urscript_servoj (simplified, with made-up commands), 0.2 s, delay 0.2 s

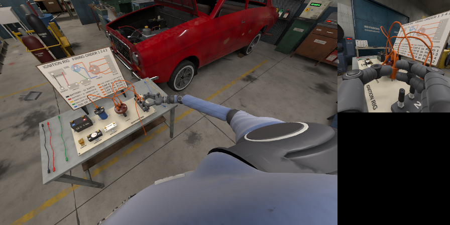R joints 29 42 -47 83 -21 36 129, 850 -129 1003, 39 92 1, 92 -39 -1, 5, tips 0 -14 157, 15 13 160, -15 14 160. Torso joints 913. Base. Camera 126 -40 1721, 55 -26 -79, -43 -90 0
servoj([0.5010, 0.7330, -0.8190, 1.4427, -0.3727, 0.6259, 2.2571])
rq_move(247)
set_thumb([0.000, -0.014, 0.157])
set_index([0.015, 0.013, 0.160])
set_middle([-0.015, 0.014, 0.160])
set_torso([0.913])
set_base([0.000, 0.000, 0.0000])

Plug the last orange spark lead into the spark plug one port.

servoj([0.5670, 0.6908, -0.8586, 1.3465, -0.3794, 0.6439, 2.2524])
rq_move(255)
set_thumb([0.000, -0.001, 0.149])
set_index([0.015, 0.001, 0.153])
set_middle([-0.015, 0.001, 0.153])
set_torso([0.914])
set_base([0.000, 0.000, 0.0002])
